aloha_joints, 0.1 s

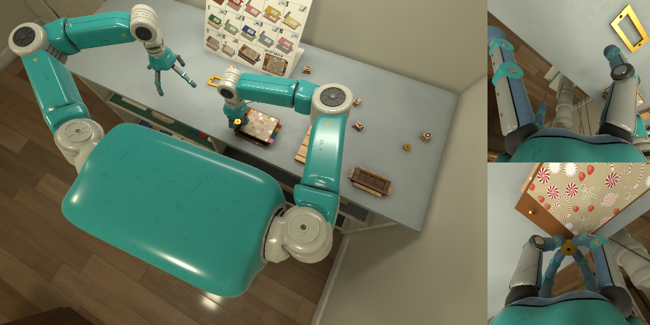R joints 89 16 -83 91 86 -81 -83, 377 39 61, -1 0 -100, -100 9 1, 20, tips 0 -17 123, 16 0 123, 0 16 123, -17 0 123. L joints 77 76 -63 120 -82 90 56, 397 289 179, 0 0 -100, 100 -8 0, 124, tips 0 69 123, 94 0 110, 0 -69 123, -96 0 108. Torso joints 415. Base. Camera -12 -202 845, 29 19 -94, 38 -92 -6
[1.339, 1.322, -1.107, 2.093, -1.424, 1.579, 0.985, 0.98, 0.000, 0.069, 0.123, 0.094, 0.000, 0.110, 0.000, -0.069, 0.123, -0.096, 0.000, 0.108, 1.545, 0.281, -1.440, 1.585, 1.508, -1.405, -1.447, 0.15, 0.000, -0.017, 0.123, 0.016, 0.000, 0.123, 0.000, 0.016, 0.123, -0.017, 0.000, 0.123, 0.415, 0.000, 0.000, 0.000]

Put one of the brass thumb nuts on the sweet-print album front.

[1.339, 1.322, -1.107, 2.093, -1.424, 1.579, 0.985, 0.98, 0.000, 0.069, 0.123, 0.096, 0.000, 0.109, 0.000, -0.069, 0.123, -0.096, 0.000, 0.109, 1.542, 0.279, -1.443, 1.582, 1.505, -1.403, -1.447, 0.04, 0.000, -0.008, 0.119, 0.003, -0.002, 0.117, 0.000, 0.004, 0.117, -0.005, -0.002, 0.117, 0.415, 0.000, 0.000, 0.000]
